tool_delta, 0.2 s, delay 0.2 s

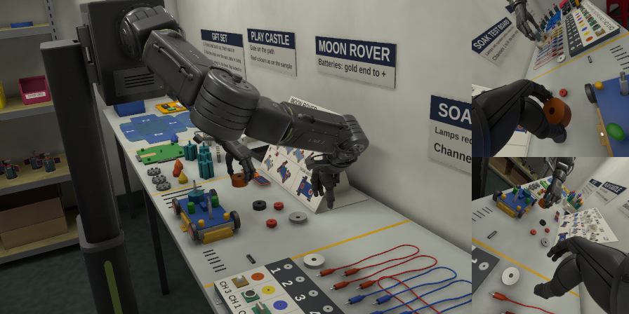R 163 469 940, 0 100 0, -21 0 98, 54, tips 13 6 105, 20 72 105, 5 72 105, -8 33 56, -18 32 50. L -37 521 1224, 0 100 0, -78 0 62, 43, tips 13 -12 104, 20 -67 105, 5 -66 105, -9 -35 47, -18 -35 43. Base. Camera 1451, -3 35 94, 100 9 0

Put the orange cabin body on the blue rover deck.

R500500500500500500501t500500500i500500500m500500500r500500500l500500500 L607514475500500525485t501484497i499508499m500508498r500500500l500501501 B500500500
